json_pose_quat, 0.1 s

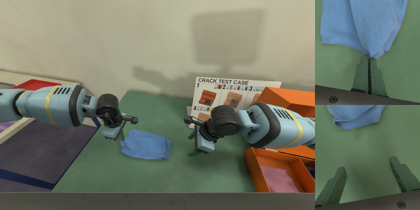R 361 -148 93, 7 27 -96, 97 -23 0, 70. L 407 177 81, -1 1 -100, -97 23 1, 2. Base. Head 0 44. Camera 148 0 550, 72 0 -70, 0 -100 0
{"right": {"position": [0.361, -0.148, 0.093], "rotation": [0.085, -0.778, -0.613, -0.111], "gripper": 0.070}, "left": {"position": [0.407, 0.177, 0.081], "rotation": [0.001, 0.621, -0.784, -0.008], "gripper": 0.002}, "base": [0.000, 0.000, 0.000], "head": [0.001, 0.769]}

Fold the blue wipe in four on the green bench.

{"left": {"position": [0.401, 0.173, 0.097], "rotation": [0.000, 0.616, -0.787, -0.002], "gripper": 0.000}, "head": [0.001, 0.770]}
